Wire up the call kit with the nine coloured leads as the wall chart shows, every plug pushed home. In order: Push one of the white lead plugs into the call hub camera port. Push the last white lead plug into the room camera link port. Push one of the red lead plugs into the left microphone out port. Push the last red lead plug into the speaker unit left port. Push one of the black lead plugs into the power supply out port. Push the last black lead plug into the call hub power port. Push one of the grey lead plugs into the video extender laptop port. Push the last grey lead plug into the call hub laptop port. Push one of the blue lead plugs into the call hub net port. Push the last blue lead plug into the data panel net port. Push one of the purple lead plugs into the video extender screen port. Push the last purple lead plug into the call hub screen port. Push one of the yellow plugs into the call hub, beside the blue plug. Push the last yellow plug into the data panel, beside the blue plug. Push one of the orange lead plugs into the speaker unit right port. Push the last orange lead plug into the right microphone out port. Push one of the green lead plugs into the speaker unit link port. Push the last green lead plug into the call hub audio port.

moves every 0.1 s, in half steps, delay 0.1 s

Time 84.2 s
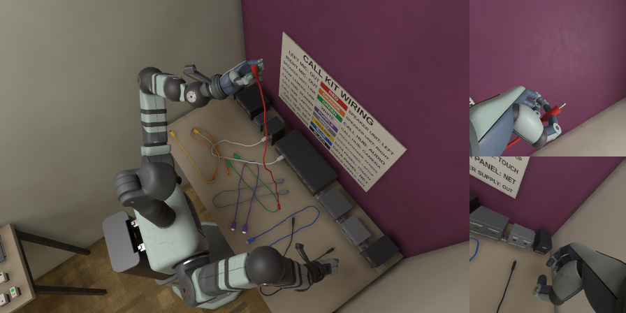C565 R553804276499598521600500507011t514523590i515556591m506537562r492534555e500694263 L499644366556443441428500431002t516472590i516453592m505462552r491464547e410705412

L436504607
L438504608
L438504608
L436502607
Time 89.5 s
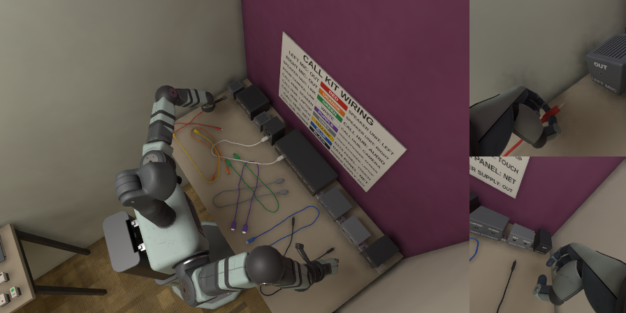C565 R553804276499598521600500507011t514523590i515556591m506537562r492534555e500694263 L440847484525595517557500418002t516472590i515453591m505462552r491464547e409749427

L517494512499504502500
L527492518498504504500
L532492523498504504500
L529494519499504502500
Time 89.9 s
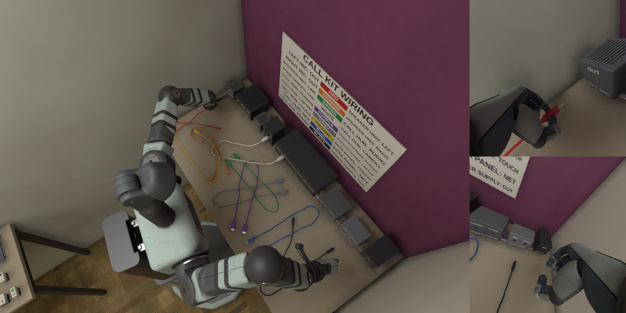C565 R553804276499598521600500507011t514523590i515556591m506537562r492534555e500694263 L444847486524596516555500417002t516472590i515453591m505462552r491464547e413749427

L520496513
L508496506
L502496501
hold
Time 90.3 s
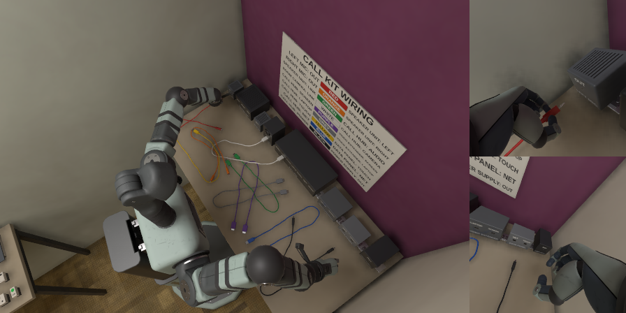C565 R553804276499598521600500507011t514523590i515556591m506537562r492534555e500694263 L448846490524596515554500416002t516472590i515453591m505462552r491464547e419750426

hold
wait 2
L500496496
hold
hold
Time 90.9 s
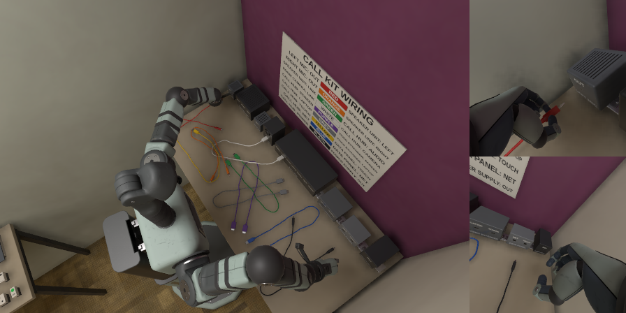C565 R553804276499598521600500507011t514523590i515556591m506537562r492534555e500694263 L449846490524596515554500416002t516472590i515453591m505462552r491464547e419750426

L499496497
hold
hold
L507496503
L518496510500498500500
